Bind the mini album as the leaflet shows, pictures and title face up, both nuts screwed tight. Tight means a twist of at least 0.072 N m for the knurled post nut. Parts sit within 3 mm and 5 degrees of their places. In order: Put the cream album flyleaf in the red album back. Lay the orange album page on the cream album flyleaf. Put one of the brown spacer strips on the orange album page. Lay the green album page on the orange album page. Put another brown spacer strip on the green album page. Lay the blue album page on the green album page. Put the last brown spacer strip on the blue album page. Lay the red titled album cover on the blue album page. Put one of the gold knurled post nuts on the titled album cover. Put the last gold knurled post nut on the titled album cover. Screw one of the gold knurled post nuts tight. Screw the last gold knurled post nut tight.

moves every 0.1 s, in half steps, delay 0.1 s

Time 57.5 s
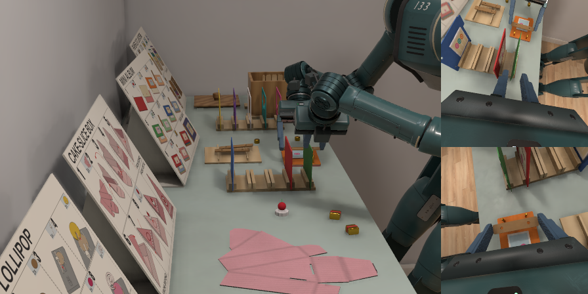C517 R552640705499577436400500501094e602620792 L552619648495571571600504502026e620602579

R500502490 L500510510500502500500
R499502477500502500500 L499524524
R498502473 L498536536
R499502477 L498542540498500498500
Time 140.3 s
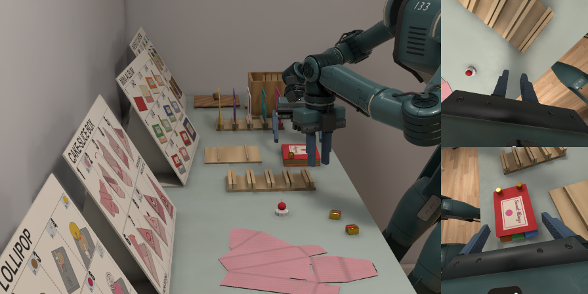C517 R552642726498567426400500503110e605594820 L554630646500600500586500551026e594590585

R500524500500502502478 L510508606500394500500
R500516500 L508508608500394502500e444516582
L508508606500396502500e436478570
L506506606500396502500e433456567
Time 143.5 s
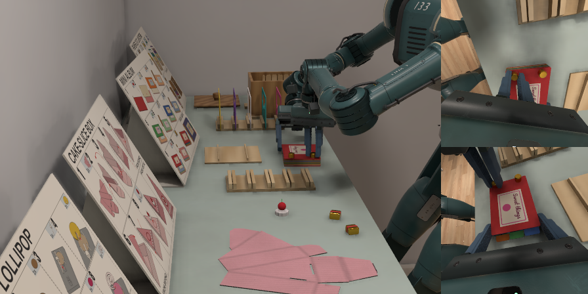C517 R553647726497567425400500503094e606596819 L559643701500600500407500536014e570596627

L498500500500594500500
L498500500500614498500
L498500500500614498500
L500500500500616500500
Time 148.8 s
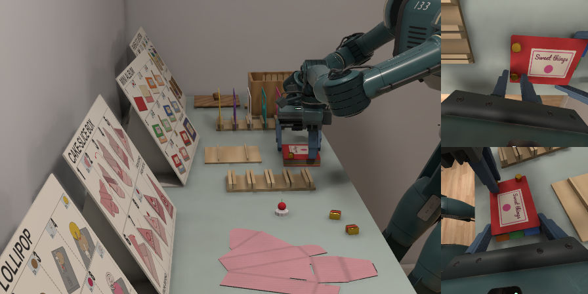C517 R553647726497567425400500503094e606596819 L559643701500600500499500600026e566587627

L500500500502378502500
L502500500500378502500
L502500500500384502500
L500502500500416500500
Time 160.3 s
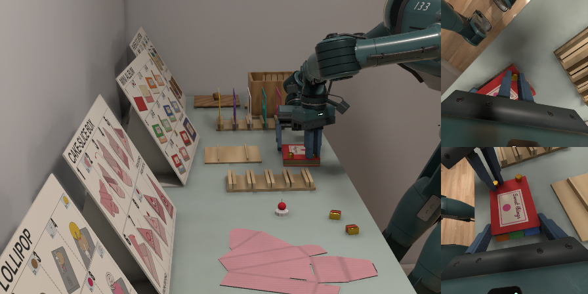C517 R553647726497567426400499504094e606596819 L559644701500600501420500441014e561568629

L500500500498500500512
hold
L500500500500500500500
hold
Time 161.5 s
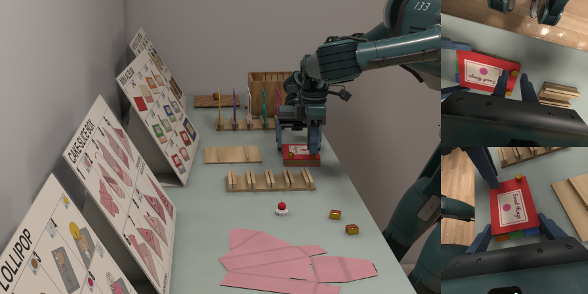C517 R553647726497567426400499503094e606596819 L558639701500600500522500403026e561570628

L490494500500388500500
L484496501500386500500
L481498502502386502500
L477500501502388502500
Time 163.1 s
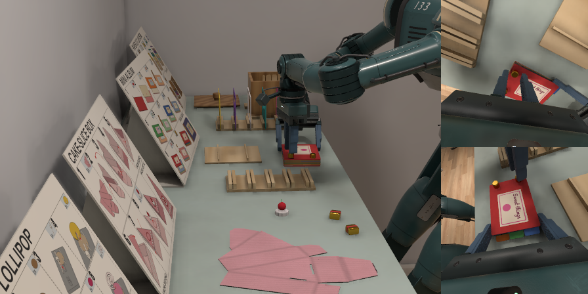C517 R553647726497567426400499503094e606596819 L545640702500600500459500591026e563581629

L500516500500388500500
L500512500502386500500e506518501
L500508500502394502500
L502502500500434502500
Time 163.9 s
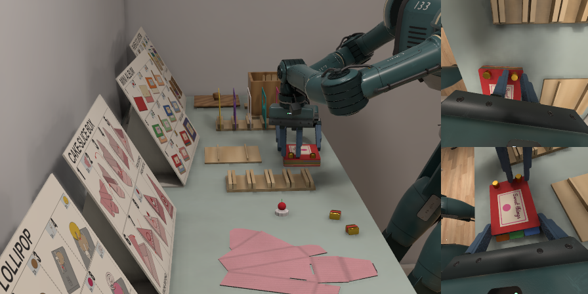C517 R553647726497567426400499503094e606596819 L545643702500600500403500522026e565586629

hold
hold
hold
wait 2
L500500500500526500500
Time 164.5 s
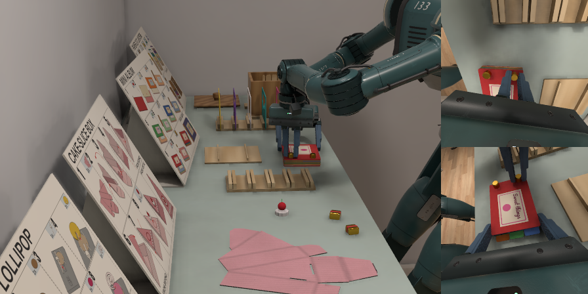C517 R553647726497567426400499503094e606596819 L545643702500600500403500522014e565586629

L500500500498572500500
L500500500498604500500
L500500500498614498500
L500500500498616498500
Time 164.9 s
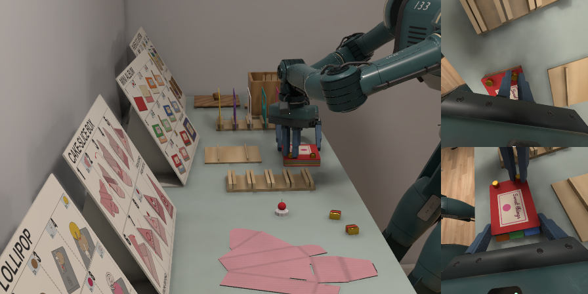C517 R553647726497567425400499503094e606596819 L545643702500600500422500562014e564584629

L498500500498616498500
L500500500500616500500
L500500500500616500500
L500500498498618500500
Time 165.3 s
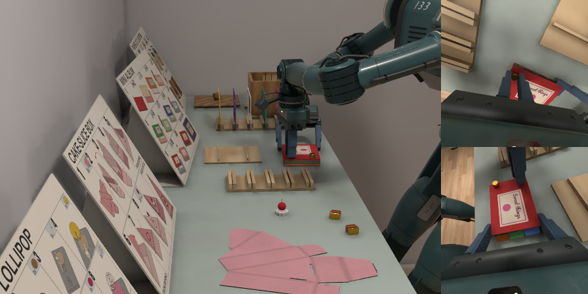C517 R553647726497567425400499504094e606596819 L545643702500600500495500600014e563580629

L498500500498616498500
L498500500498614498500
L498500498498616500500
L500500498500616500500
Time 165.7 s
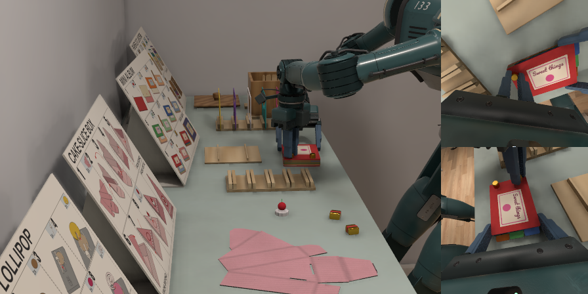C517 R552647726497567425400499504094e606596819 L545643702500600500579500561014e562576630

L500500498498616500500
L498500498498616500500
L498500500498616500500
L498500500498616500500
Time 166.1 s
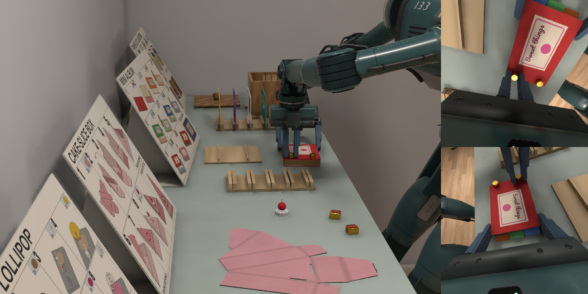C517 R552647726497567425400499504094e606596819 L545643702500600500598500480014e561573630

L498500500498616498500
L498500500498618498500
L498500498498616500500
L500500498498616500500
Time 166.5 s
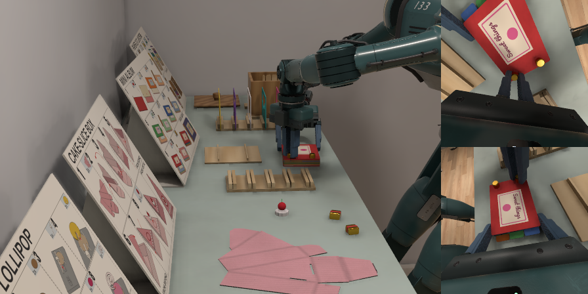C517 R552647726497567425400500504094e606596819 L545643702500600500549500413014e561571630

L500500498498616500500
L498500498498616500500
L498500500498616500500
L498500500498616500500
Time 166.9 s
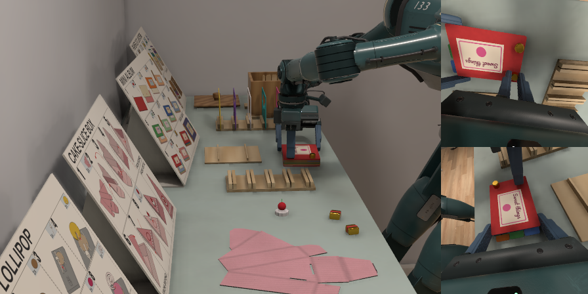C517 R552647726497567425400499504094e606596819 L545643702500600501467501406014e561569631

L498500500498616500500
L498500498498594500500
L498500498498554500500
L500500500498522500512
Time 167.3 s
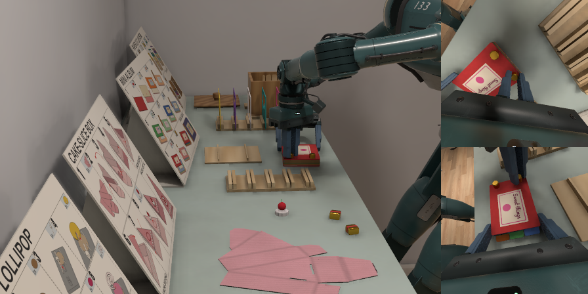C517 R552647726497567425400499504094e606596819 L545643702500600501414500449014e560568631

hold
hold
hold
hold
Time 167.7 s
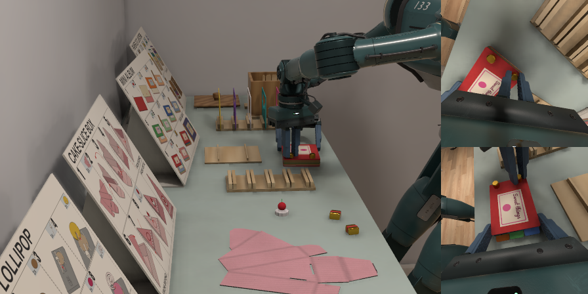C517 R552647726497567425400499504094e606596819 L545643702500600500410500457019e560568631

L500500500
hold
hold
L500500500500450502500
L500500500502400502500
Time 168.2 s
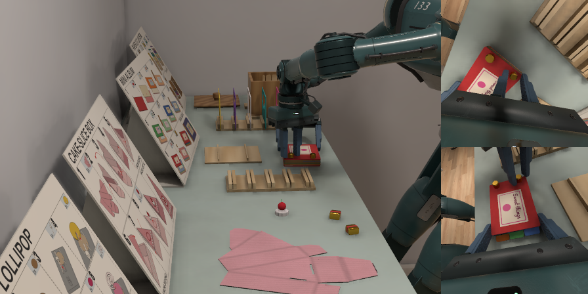C517 R553647726497567425400499503094e606596819 L545643702500600500411500454026e560568631

L502500500502378500500
L500500498502378500500
L500500500500378500500
L500502500500380500500
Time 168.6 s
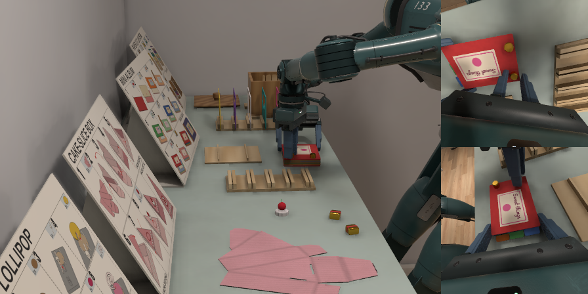C517 R553647726497567425400499503094e606596819 L545643702500600500479500402026e561570631

L500502500502378502500
L500500500502378502500
L502500500502378500500e500504498
L500500500502378500500
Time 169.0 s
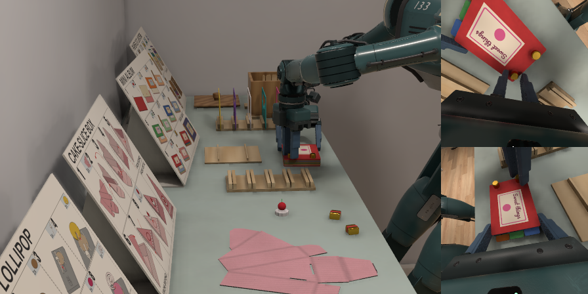C517 R553647726497567425400499503094e606596819 L545643702500600500563500422026e561572630

L500500500500378502500
L500500500500378502500
L500500500502378502500
L500500500502378500500
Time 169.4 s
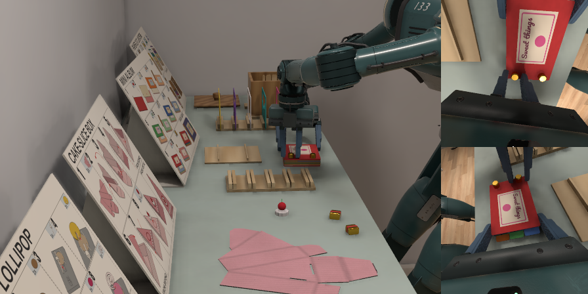C517 R553647726497567425400499503094e606596819 L545643702500600500599500490026e561573630

L500502500502378500500
L500500500500378502500
L502500500500378502500
L502500502502378500500
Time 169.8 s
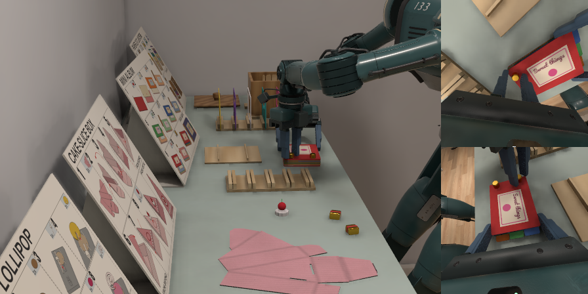C517 R553647726497567425400499503094e606596819 L545643702500600500561500579026e562577630

L500500500502378500500
L500500500500378502500
L500500500500378502500
L500500500502378500500
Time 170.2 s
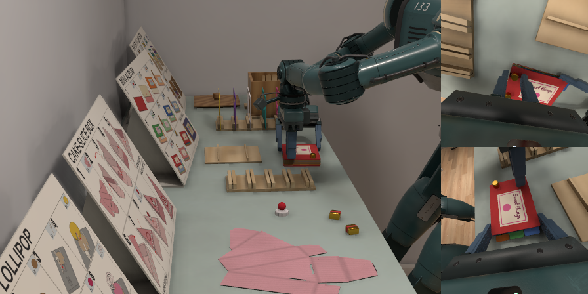C517 R553647726497567425400499503094e606596819 L545643702500600500476500597026e563581629

L500502500502380500500
L500500500500384502500
L500500500500416500500
L500500500500452500483
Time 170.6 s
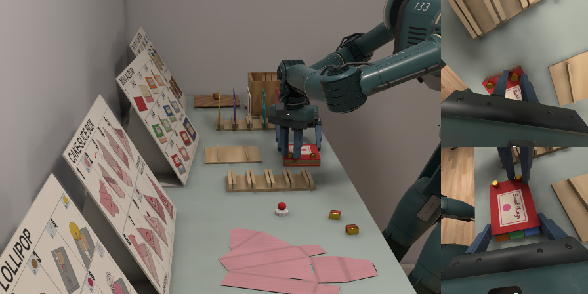C517 R553647726497567425400499503094e606596819 L545643702500600500411500546026e565585629

L500502500500480500500
L500500500500494500500
hold
hold
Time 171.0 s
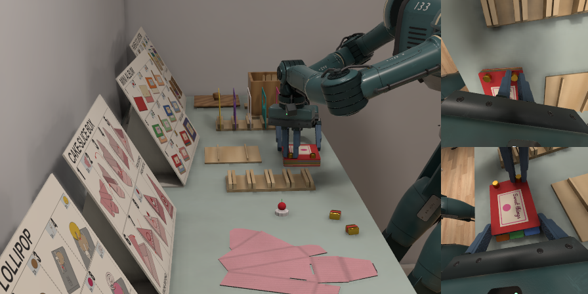C517 R553647726497567425400499503094e606596819 L545643702500600500406500533014e565586629

hold
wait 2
L500498500500550500500
L500500500500600500500
L500500500498620500500
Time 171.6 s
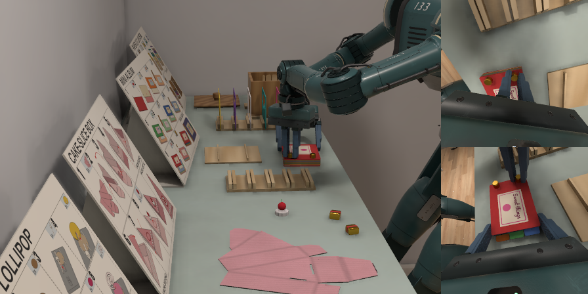C517 R553647726497566425400499504094e606596819 L545643702500600500423500564014e564584629

L500500500498620500500
L500500500498622498500
L500500500498622498500
L500500500498622500500
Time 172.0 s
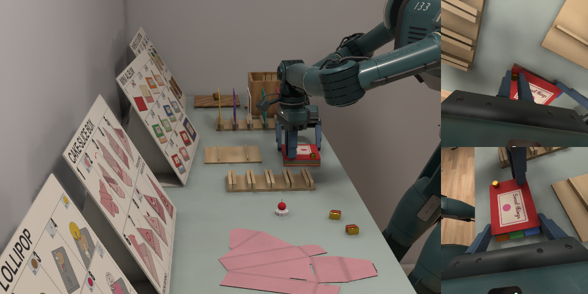C517 R553647726497566425400500504094e606596819 L545643702500600500502500600014e563580629

L500500500498622500500
L500500498498622498500
L498500498498622498500
L498500498498622500500
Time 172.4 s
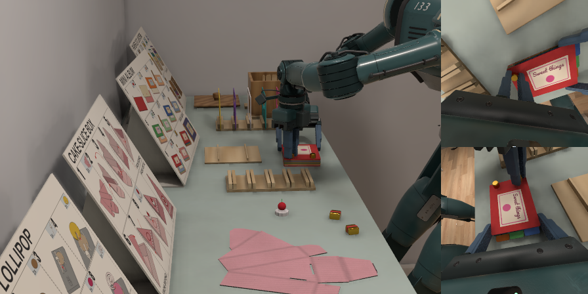C517 R553647726497567425400500503094e606596819 L545643702500600500580500561014e562577630

L498500500498620500500
L500500498498622500500
L498498498498622500500
L498498498498622500500
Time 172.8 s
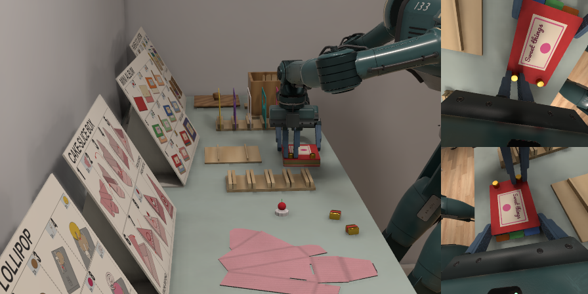C517 R552647726497566425400499504094e606596819 L545643702500600500597500475014e561574630

L498500500498620500500
L498500500498622500500
L498500500498624498500
L498500498498622498500
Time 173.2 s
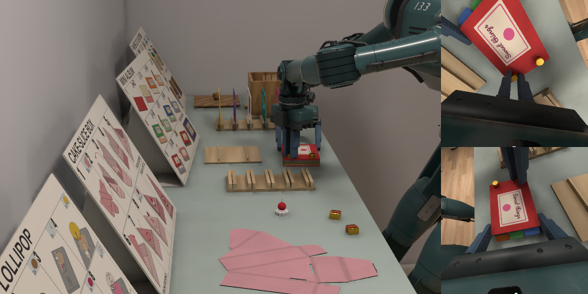C517 R552647726497566425400500504094e606596819 L545644702500600500541500409014e561571630

L498500498498620500500
L498498498498622500500
L498498498498622500500
L498500500498622500500
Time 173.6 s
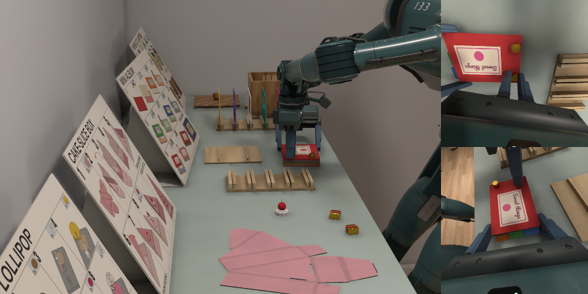C517 R552647726497566425400500504094e606596819 L545644702500600501455501411014e561569631

L500500500498616500500
L500500500498584500500
L498500500498548500512
L498500500500520502500
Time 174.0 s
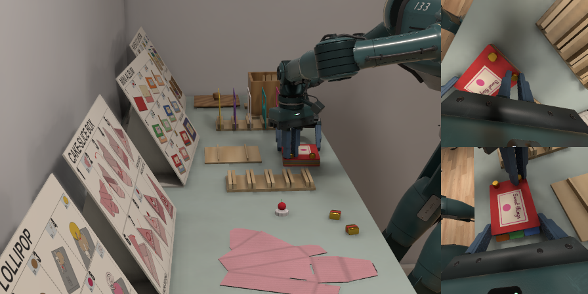C517 R552647726497567425400499504094e606596819 L545644702500600500411500454016e560568631

hold
L502500500500500500500
hold
hold
L500500500
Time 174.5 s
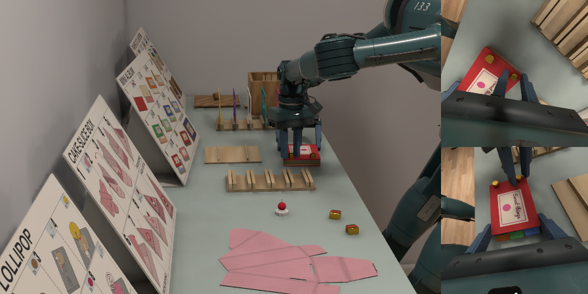C517 R553647726497567425400499503094e606596819 L545644702500600500410500456026e560568631

L500500500500492500500
L500500500500450500500
L500500500500406500500
L500500500502382500500
